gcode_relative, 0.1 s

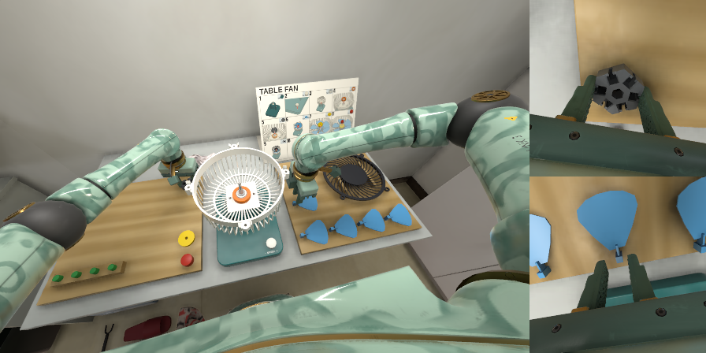R 415 -193 856, 0 0 -100, -100 2 0, 26. L 581 180 814, 0 0 -100, 18 98 0, 51. Base. Camera 139 -17 1366, 59 -13 -79, -22 -98 0

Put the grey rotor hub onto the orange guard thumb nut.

T2 G91 G1 X0.5 Y-0.2 Z4.1 A0.0 B0.0 C0.0 S41.2
